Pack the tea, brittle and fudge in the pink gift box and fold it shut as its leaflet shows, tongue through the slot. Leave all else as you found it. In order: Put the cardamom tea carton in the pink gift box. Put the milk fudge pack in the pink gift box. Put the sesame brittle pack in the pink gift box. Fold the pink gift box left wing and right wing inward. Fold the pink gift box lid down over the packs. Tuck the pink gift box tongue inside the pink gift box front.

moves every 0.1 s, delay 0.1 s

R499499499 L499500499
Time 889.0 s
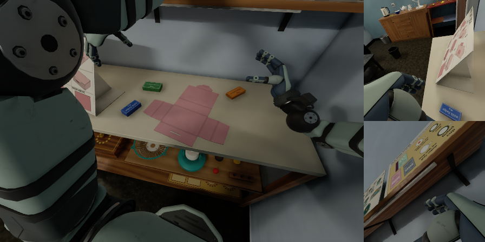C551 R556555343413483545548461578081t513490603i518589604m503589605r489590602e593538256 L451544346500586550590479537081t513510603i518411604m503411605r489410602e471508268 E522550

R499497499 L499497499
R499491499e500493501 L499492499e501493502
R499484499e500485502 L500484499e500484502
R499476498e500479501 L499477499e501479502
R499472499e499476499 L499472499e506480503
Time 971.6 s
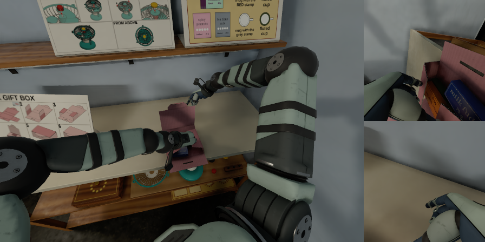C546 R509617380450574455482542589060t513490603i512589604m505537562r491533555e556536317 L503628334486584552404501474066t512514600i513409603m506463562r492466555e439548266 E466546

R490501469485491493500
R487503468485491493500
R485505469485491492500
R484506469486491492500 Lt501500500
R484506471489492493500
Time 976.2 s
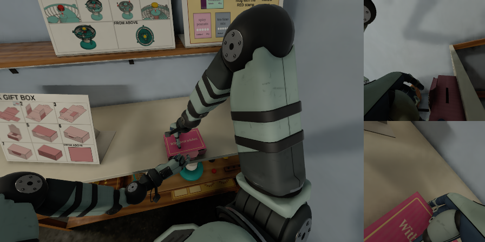C546 R491631341490597478461516591066t512485600i512589604m505537562r491533555e526519301 L497629319532541585415553506041t515498599i513424599m506463562r492466555e418574266 E466546

R499499500493501498500 L500500509498501508500t494499500
R499499498
Ri502495502 L499499503t493500500
Ri502493503
Ri502492503 Lt492500500
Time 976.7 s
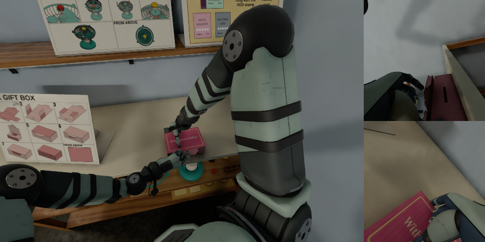C546 R491631342492596473462522590068t512485600i512594602m505537562r491533555e526519301 L497630321530546583412547506041t515497598i513424599m506463562r492466555e420569267 E466546

Ri502491504
Ri502490504
Ri502489504 Lt491500500
R500500497i502487505 L499499501501501502500
R498500501499501500500 L500500501499504508500
R497500504499502500500i502487504 L502501501497507515500t491501499
R498501503 L502502501496506519500t491501499
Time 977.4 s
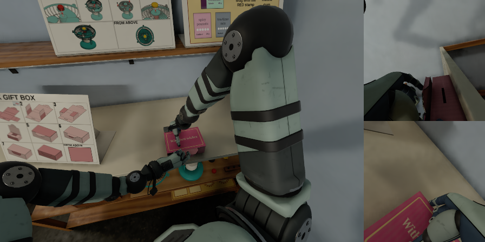C546 R491631344492596473464522591066t513484600i513588604m505537562r491533555e526520301 L498631321529551581408538509041t513498598i513424599m506463562r492466555e423563267 E466546

Rt500502501 L502504500496505520500
R499499499497500499500t500504503 L502504500497502519500t493500500
R499498499494500498500t500504503i500495502 L502504501497500517500e518477497
R499497499492500497500t500503502i500495501 L501504501498498516500e510485497
R499497499492500498500i500495501 L500504502499497514500t496500500e506490498
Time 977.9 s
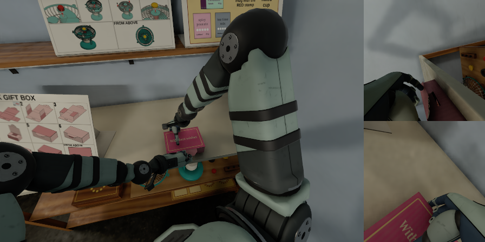C546 R490630345494594467465529589060t513489603i514586605m505537562r491533555e525521303 L498633321513563577401509509041t510497598i512423599m506463562r492466555e432549265 E466546

R499498499i500496501 L500504502500497513500i501500500e507494499
Ri500496501 L500504502500496511500t497501500e506496500
R500499498499500499500 L500503501500496508500t498501500e503501501
Ri500494501 L499501501500497504500
Ri500493502 L498499500501498498500t499501500
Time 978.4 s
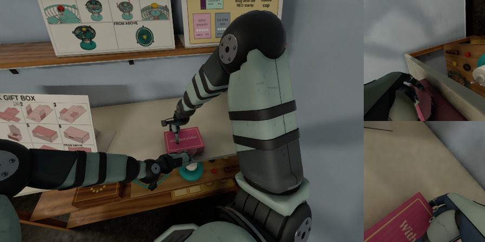C546 R490630345495593464465533588060t513489603i513588604m505537562r491533555e525521303 L498635322499564577400494503041t509497598i512423599m506463562r492466555e434547265 E466546

Ri501492502 L498498500501498494500t500502500e487510501
Ri501491502 L498498500501499495500t501502500
Ri501490502
Ri500490502 L499500500t502502501i500501501
Ri500490502 Li500502501
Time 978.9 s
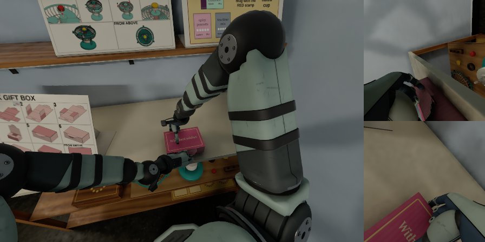C546 R490630345495593464465533588059t513489603i514586604m505537562r491533555e525521303 L498634322502563577400500502042t511498598i513423599m506463562r492466555e431550265 E466546

Ri500489502 Lt501502500
hold
Li499501500
Lt500501500
Ri499490502
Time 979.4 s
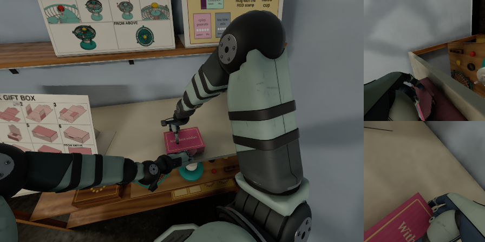C546 R490630345495593464465532588059t513489603i513584605m505537562r491533555e525521303 L498634322502563577400500502042t513498599i513423600m506463562r492466555e431550265 E466546

hold
hold
Li500502500
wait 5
Li499502499
hold
hold
Li500501500
Ri501490502
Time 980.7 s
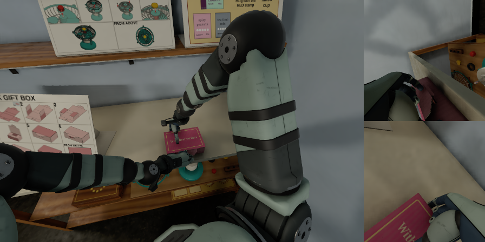C546 R490630345495593464465532588059t513489603i513584605m505537562r491533555e525521303 L498634322502563577400500502041t513498599i512424599m506463562r492466555e431550265 E466546

hold
Lt499501500
Li501501501
hold
Ri500491502 Lt498501499i501500501
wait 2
Lt498501500
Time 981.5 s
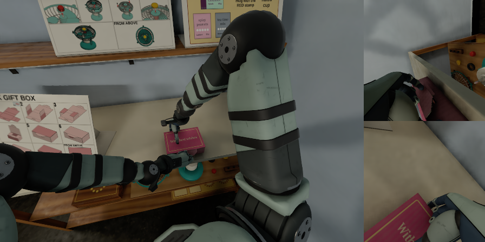C546 R490630345495593464465532588058t513489603i513584605m505537562r491533555e525521303 L498634322502563577400500502041t513498598i513424599m506463562r492466555e431550265 E466546

hold
hold
hold
Lt497501501i499500500
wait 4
L499500502501497500500
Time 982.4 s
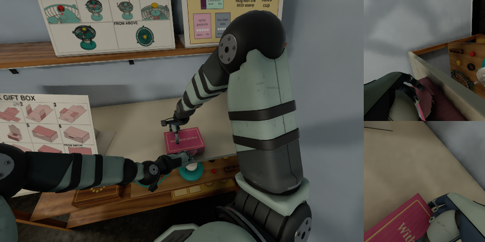C546 R490630345495593464465532588059t513489603i513584605m505537562r491533555e525521303 L498634322501563577400500502041t513497599i512424599m506463562r492466555e431550265 E466546

L499500502501495500500t498502500
L500500503501494501500
L499500503501495501500
L499500502501496501500
hold
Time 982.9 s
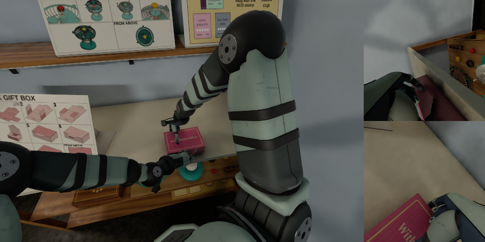C546 R490630345495593464465532588059t513489603i513584605m505537562r491533555e525521303 L499634323495563578400500494041t512497599i513424599m506463562r492466555e433549266 E466546

Li500501500
L498499501
Lt499503500
L498499501501499498500
L497498501501498496500
L497499502501498497500
L498499502501498498500
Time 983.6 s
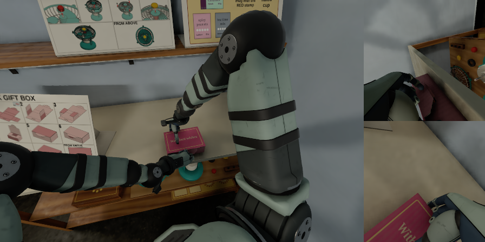C546 R490630345495593464465532588059t513489603i513584605m505537562r491533555e525521303 L498634323496563578400504492042t513498599i513423599m506463562r492466555e431550266 E466546

hold
L498500501i499501501
hold
hold
Li499500500
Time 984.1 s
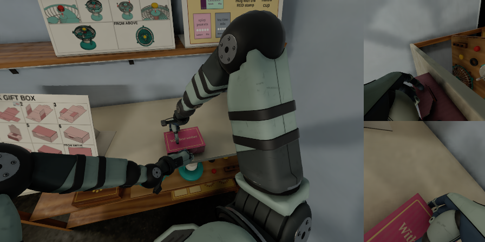C546 R490630345495593464465532588059t513489603i513584605m505537562r491533555e525521303 L499634323497562578401505491042t513498599i513424600m506463562r492466555e431551266 E466546

hold
L498500501500498501500t498501500
L498501502500497502500i499500500
L498501502500496503500t498501499
L498501502500496503500
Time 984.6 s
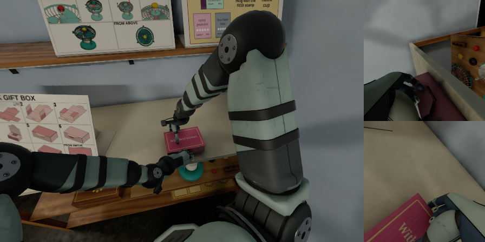C546 R490630345495593464465532588059t513489603i513584605m505537562r491533555e525521303 L498634323494563578401504489042t512498599i513423600m506463562r492466555e433550266 E466546

L499500502500495504500
L499500502500495504500t498502500e505502502
L499500502500495503500
L497501502500495503500t499503500i499502499e498506502
L497500503501495503500e498506502
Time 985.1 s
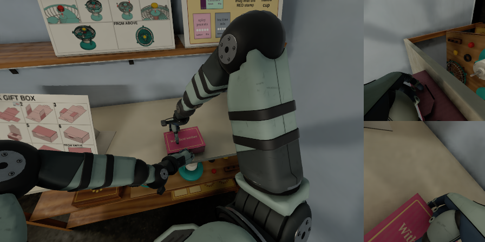C546 R490630345495593464465532588059t513489603i513584605m505537562r491533555e525521303 L499634324485563576402499482043t512498598i512422599m506463562r492466555e435550267 E466546

L497500503501495502500i499503500e498508503
L498500503500494502500e499508503
L497500503500494502500t500499501i499504501
R501500497499501500500i499490501 L497500503t501498501i499506501e498507502
Ri498490501 L497500503501497501500t501497501
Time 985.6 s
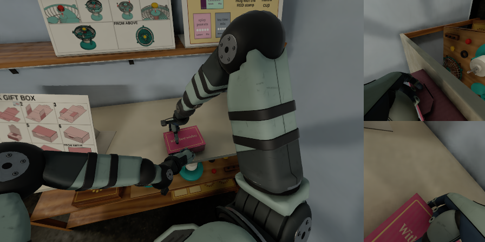C546 R490630345495593464465532588059t513489603i514585605m505537562r491533555e525521303 L499635324478563575403496475046t512500598i512421599m506463562r492466555e434553268 E466546

L496500502i500507501
Ri498489502
hold
Li499506500
hold
hold
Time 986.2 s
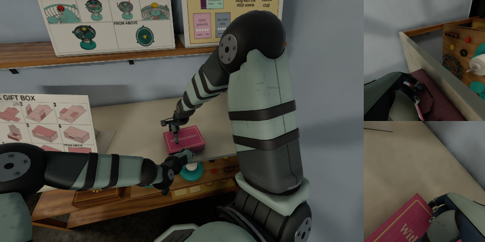C546 R489630345494593464465532588059t513489603i513585605m505537562r491533555e525521303 L498635324477562575404496474041t512498599i513424599m506463562r492466555e434554268 E466546

R501497502 L498499497t500500499
R500493508 L499499491
R504481510 L499494482500499500500
R510466508 L498487473i500500501
R520457502i501510498 L493478470i500497500
R528456495i501513498 L489472470i500496500
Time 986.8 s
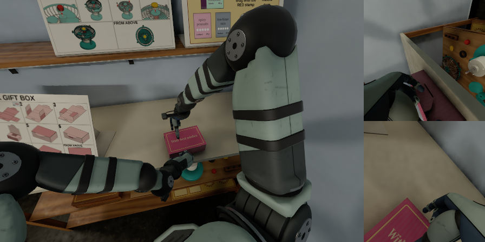C546 R492620348495593463465533588054t513489603i512575607m505537562r491533555e531516297 L498631316476563574404496473039t512498598i512428600m506463562r492466555e433548265 E466546

R534459491i501512497 L484468473e482473479
R536461491 L481466476e479473475
R525473493 L486476484e485480480
R511487496 L493489493i501499500
R502498499i500501500
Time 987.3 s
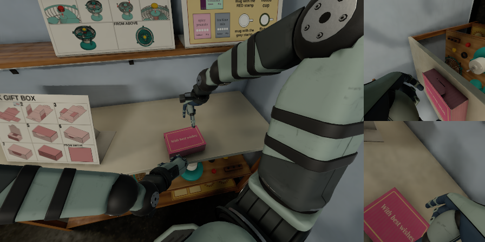C546 R507603346494593463465533588061t513489603i513588603m505537562r491533555e542510286 L490617306476562575404496473041t512498598i512424599m506463562r492466555e425537256 E466546

hold
hold
hold
L501498497
R500498497 L501498497
